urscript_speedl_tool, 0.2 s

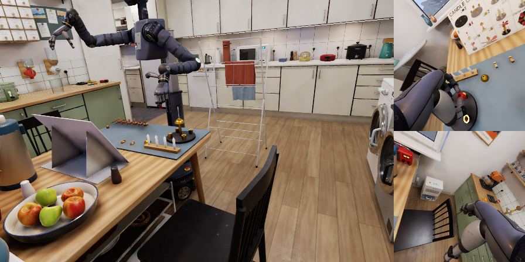R -873 -43 1592, 0 100 0, -85 0 -53, 96, tips 15 -12 123, 21 106 124, 4 106 125, -13 107 122, -28 104 102. L -234 323 1299, 0 100 0, 17 0 99, 5, tips 18 -32 107, 19 -59 108, 6 -45 63, -10 -42 56, -22 -41 51. Base. Camera 1270, -3 35 93, 100 7 0

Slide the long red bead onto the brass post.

speedl(in_tool([0.000, 0.000, 0.000, 0.00, 0.00, 0.00]), a=5) # right
rq_move(0) # right
set_thumb([0.000, 0.000, 0.000]) # right
set_index([0.000, 0.000, 0.000]) # right
set_middle([0.000, 0.000, 0.000]) # right
set_ring([0.000, 0.000, 0.000]) # right
set_little([0.000, 0.000, 0.000]) # right
speedl(in_tool([-0.202, -0.071, -0.095, -0.01, 0.02, -0.73]), a=5) # left
rq_move(255) # left
set_thumb([0.000, 0.000, 0.000]) # left
set_index([0.000, 0.000, 0.000]) # left
set_middle([0.000, 0.000, 0.000]) # left
set_ring([0.000, 0.000, 0.000]) # left
set_little([0.000, 0.000, 0.000]) # left
set_base([0.000, 0.000, 0.00])
